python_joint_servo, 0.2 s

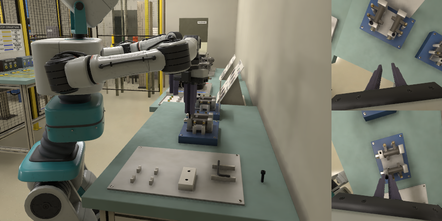R joints 99 13 -90 83 -82 94 -155, 473 -18 967, 0 -1 -100, 71 -70 1, 12. L joints 90 54 -76 98 92 -104 -122, 471 294 975, 0 0 -100, 24 -97 0, 34. Torso joints 332. Base. Camera 194 -1075 1282, 16 95 -28, 99 -17 0
right.servo_j([1.733, 0.223, -1.570, 1.443, -1.423, 1.634, -2.708])
right.gripper.move(0.012)
left.servo_j([1.571, 0.946, -1.324, 1.706, 1.604, -1.816, -2.137])
left.gripper.move(0.034)
torso.move(0.332)
base.move(0.000, 0.000, 0.000)

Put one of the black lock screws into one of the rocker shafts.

right.servo_j([1.725, 0.224, -1.575, 1.447, -1.430, 1.626, -2.707])
right.gripper.move(0.000)
